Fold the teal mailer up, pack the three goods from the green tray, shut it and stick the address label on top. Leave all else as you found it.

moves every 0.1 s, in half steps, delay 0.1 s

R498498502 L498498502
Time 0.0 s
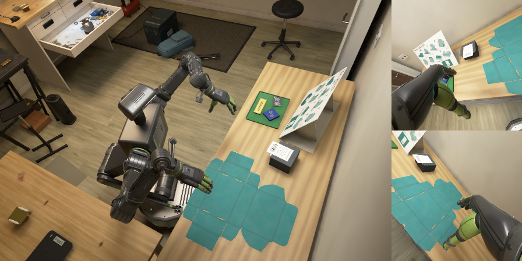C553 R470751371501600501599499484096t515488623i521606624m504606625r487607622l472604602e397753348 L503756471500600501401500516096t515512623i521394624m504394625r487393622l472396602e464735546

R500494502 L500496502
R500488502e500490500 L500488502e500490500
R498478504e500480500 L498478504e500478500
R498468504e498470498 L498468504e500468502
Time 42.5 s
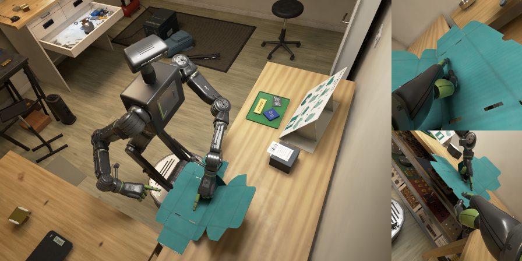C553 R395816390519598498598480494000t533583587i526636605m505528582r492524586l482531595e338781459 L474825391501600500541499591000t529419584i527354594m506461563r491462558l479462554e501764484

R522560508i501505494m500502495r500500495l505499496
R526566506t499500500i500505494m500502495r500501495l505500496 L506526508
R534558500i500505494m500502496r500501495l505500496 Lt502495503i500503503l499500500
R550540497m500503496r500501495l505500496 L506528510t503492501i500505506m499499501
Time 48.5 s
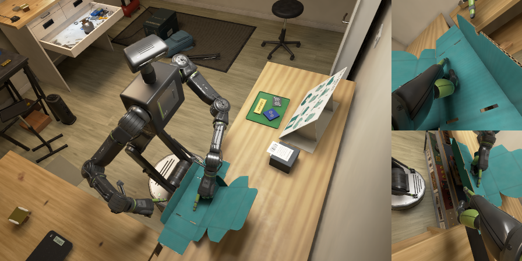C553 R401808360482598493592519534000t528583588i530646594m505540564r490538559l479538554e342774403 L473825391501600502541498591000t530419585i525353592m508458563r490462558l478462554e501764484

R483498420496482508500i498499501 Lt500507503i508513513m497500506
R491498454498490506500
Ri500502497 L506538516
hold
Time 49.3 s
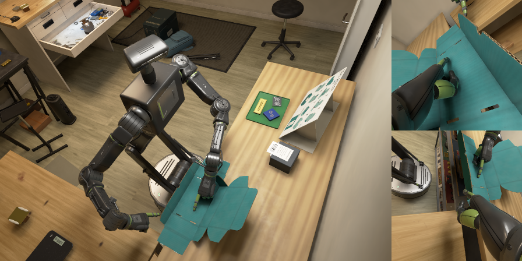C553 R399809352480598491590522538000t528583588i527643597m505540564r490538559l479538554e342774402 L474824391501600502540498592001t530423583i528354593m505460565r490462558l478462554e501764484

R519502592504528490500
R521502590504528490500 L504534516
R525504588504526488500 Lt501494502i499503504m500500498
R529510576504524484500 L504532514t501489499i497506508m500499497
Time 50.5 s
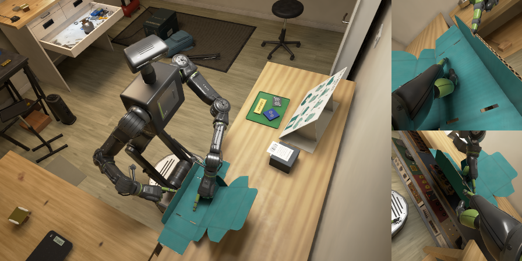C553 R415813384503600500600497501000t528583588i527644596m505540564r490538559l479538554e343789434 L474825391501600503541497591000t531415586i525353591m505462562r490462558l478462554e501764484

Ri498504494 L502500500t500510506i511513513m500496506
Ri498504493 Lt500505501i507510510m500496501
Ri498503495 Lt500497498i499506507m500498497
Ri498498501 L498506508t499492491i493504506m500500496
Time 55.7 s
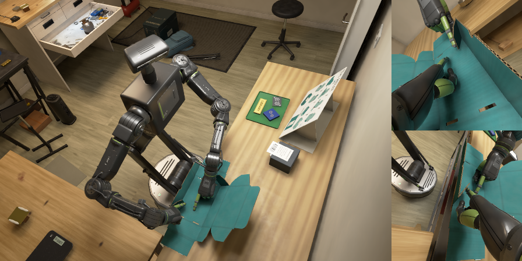C553 R432813353483597483568524569000t528583588i528650587m505540564r490538559l479538554e361760375 L474824392502600503541496591000t530415581i528353591m505457563r490462558l478462554e501764484

R521474426498500502500i507498502 Li501512513m503502505
R519474406i499496506 Lm501501505
R515482398498500500500i493497505 Li504512513m498500503
R519490398494500500500i492498503 Li506512513m496498501
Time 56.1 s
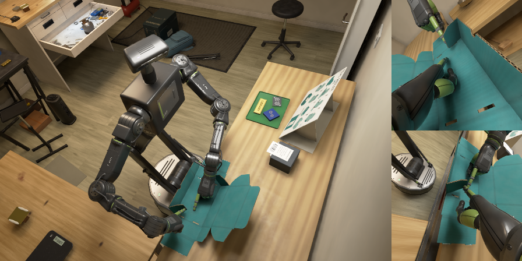C553 R435808337482597482568526569000t528583588i534646593m505540564r490538559l479538554e373759369 L474824392502600503541497591000t530415581i526353591m508462566r490462558l478462554e501764484

R529498402488504498500i495501499 Li507512513m496495499
R543504409484506496500 Lm497495500
R553506417482508496500 Lm498495500
R573508437478512494500 Li503512513m500497501
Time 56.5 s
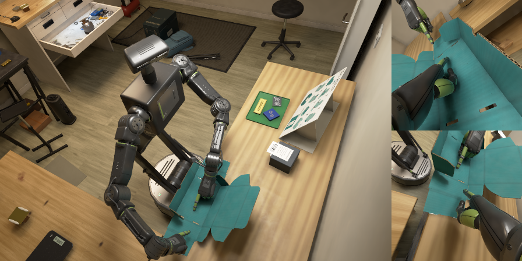C553 R440808317483596477570528565000t528583588i528644596m505540564r490538559l479538554e387760366 L474824391502600503541497591000t530415581i529353592m504459563r490462558l478462554e501764484

R585510457476512492500 Li501512513m502499502
R558506479484508494500 Li500512513m503502504
R522500494 Li499512513m503503505
Li499512513m503502505
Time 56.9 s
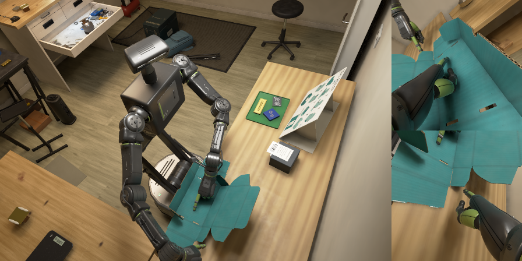C553 R455810307484593466576533555000t528583588i527645595m505540564r490538559l479538554e402760366 L474824391502600503541497591000t530415581i528353592m505458563r490462558l478462554e501764484

Lm503502505
R500500502498500500500 Lm501500503
Ri500501499 Li503512513m499498501
R506502512502500500500 Li505512513m496495499
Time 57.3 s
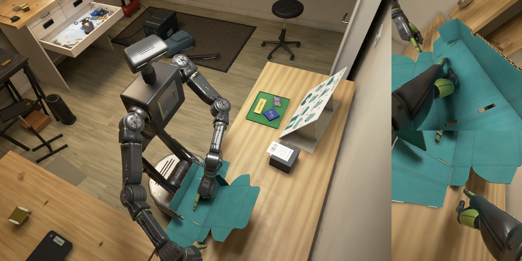C553 R455810307485592465577534555000t528583588i527645595m505540564r490538559l479538554e402761366 L474825392502600503541497591000t530415581i525353592m508462566r490462558l478462554e501764484

R516504534508498500500 Li507512513
R505498548514494502500i499500500 Li507512513m497495500
R473482542522492506500 Lm498496501
R453472537524494506500i500501499 Li504512513m499498502
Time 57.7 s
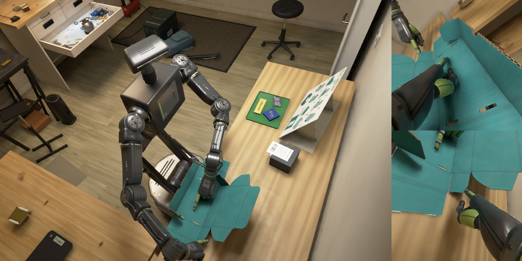C553 R456810314484595472575530559000t528583588i525645595m505540564r490538559l479538554e400762366 L474824391502600503541497591000t530415581i529353592m504457563r490462558l478462554e501764484

R455468547520498504500i504503496 Li502512513m501501503
R465472560514504504500i506504494 Li500512513m503503504
R477482568508508502500i507504494 Li498512513m503503504
R493494574504510500500i507503494 Li498512513m504503504
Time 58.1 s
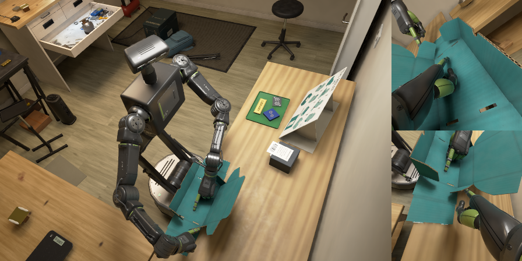C553 R447804325481597484574525562000t528583588i527647592m505540564r490538559l479538554e388762367 L474824391502600503541497591000t530415581i528353592m505460564r490462558l478462554e501764484

R507506574502510500500i504503494 Li499512513
R521520566502510500500i500504494 Lm502499501
R535532554i494504493 Li503512513m499496499
R536532536500504500500i490504494 Li505512513m496496499
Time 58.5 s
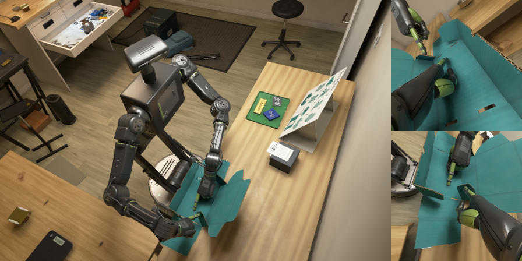C553 R449806339481597486578524557000t528583588i532649590m505540564r490538559l479538554e382765369 L474825392502600503541497591000t530415581i525353592m508462566r490462558l478462554e501764484

R520518516i489501498 Li507512513m496496499
R488498506i492499501 Li507512513m497496499
R446484503500504502500i498496506 Lm498497500
R422480495500502500500i507494508 Lm499500502
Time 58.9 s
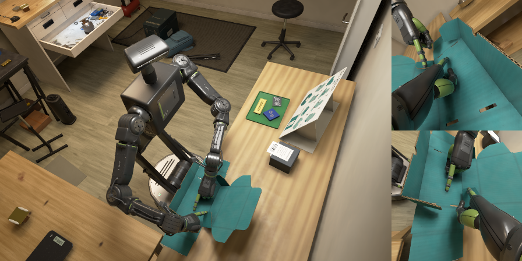C553 R453810344480597486579524556000t528583588i520651587m505540564r490538559l479538554e382768370 L474824391502600503541497591000t530415581i528353592m504458563r490462558l478462554e501764484

R424486473504492496500i510496506 Li503512513m501503504
R443500451508482492500i506500500 Li501512513m503503503
R465512438510474490500 Li499512513m504503503
R483520438508472490500i499501498 Li499512513m504502503
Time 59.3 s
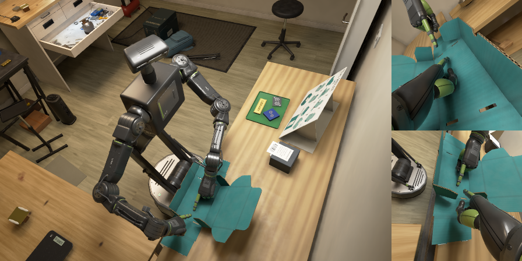C553 R436808337485598488575519563000t528583588i528644596m505540564r490538559l479538554e373762370 L474824391502600503541497591000t530415581i528353592m505460564r490462558l478462554e501764484

R499528452508470490500i499501498 Li499512513m503501502
R510534468506468490500 Li501512513m500498500
R522540486504468490500i500503496 Li503512513m497496498
R522538498502474494500 Li505512513m496496499
